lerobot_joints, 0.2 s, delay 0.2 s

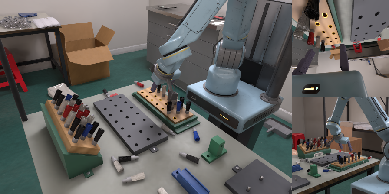R joints -37 26 -33 124 -32 44 100, 456 -14 915, 1 -44 -90, 100 3 0, 71. Torso joints 466. Base. Camera 879 525 1307, -49 -69 -53, -82 56 3
{"j1.pos": -37.0, "j2.pos": 26.0, "j3.pos": -33.3, "j4.pos": 124.3, "j5.pos": -31.9, "j6.pos": 43.7, "j7.pos": 100.0, "grip.pos": 99, "t1.pos": 466.1, "forward.pos": 0.0, "left.pos": 0.0, "turn_left.pos": 0.0}

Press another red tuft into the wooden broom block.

{"j1.pos": -13.5, "j2.pos": 27.2, "j3.pos": -22.8, "j4.pos": 115.0, "j5.pos": -20.3, "j6.pos": 43.3, "j7.pos": 74.1, "grip.pos": 99, "t1.pos": 466.1, "forward.pos": 0.0, "left.pos": 0.0, "turn_left.pos": 0.0}
